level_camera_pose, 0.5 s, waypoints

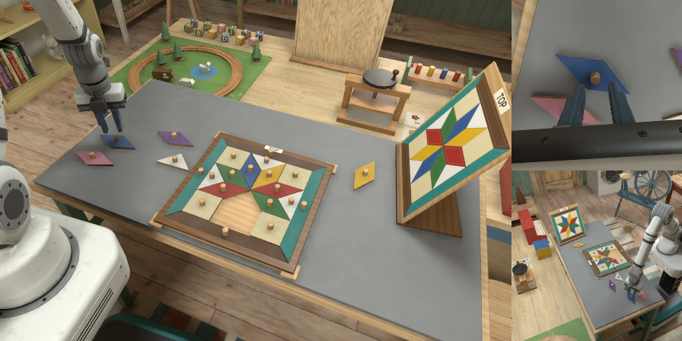R -380 609 740, 1 100 0, 99 -1 14, 27. Camera 680, 0 72 69, 100 -1 0
R405652435501600500599499514027

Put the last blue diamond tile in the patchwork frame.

R404658436500600500599500515024
